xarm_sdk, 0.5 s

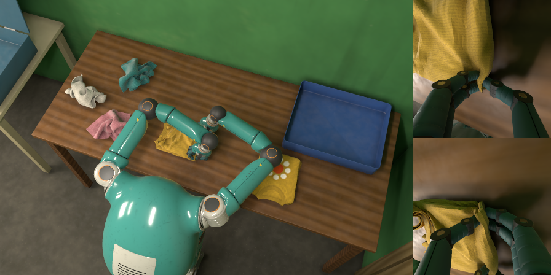R 512 -27 18, 0 34 -94, -3 -94 -34, 3, tips 0 -9 142, 12 11 144, -12 12 145. L 377 -38 18, 1 34 -94, 0 -94 -34, 1, tips 0 8 142, 12 -11 145, -12 -9 145. Base. Camera -336 -416 1775, 42 18 -89, 34 -94 -3
right.set_servo_cartesian([511.9, -27.4, 17.8, -160.3, 0.8, -1.8])
right.set_gripper_position(23)
right.move_thumb(0.0, -9.2, 142.3)
right.move_index(11.5, 11.1, 144.5)
right.move_middle(-11.5, 11.6, 144.8)
left.set_servo_cartesian([376.7, -38.5, 18.1, -159.9, -0.5, -0.1])
left.set_gripper_position(7)
left.move_thumb(0.0, 8.3, 142.3)
left.move_index(11.5, -11.1, 145.1)
left.move_middle(-11.5, -8.7, 144.8)
base.move(0.0, 0.0, 0.0)

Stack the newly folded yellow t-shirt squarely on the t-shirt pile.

right.set_servo_cartesian([512.4, -25.2, 43.0, -163.3, 0.5, -1.8])
right.set_gripper_position(0)
right.move_thumb(0.0, 6.9, 134.0)
right.move_index(11.5, -2.7, 138.5)
right.move_middle(-11.5, -3.2, 138.7)
left.set_servo_cartesian([377.3, -35.5, 41.4, -163.4, -0.4, 0.0])
left.set_gripper_position(0)
left.move_thumb(0.0, -8.8, 133.3)
left.move_index(11.5, 4.6, 138.7)
left.move_middle(-11.5, 5.0, 138.7)
base.move(0.1, 0.1, 0.0)
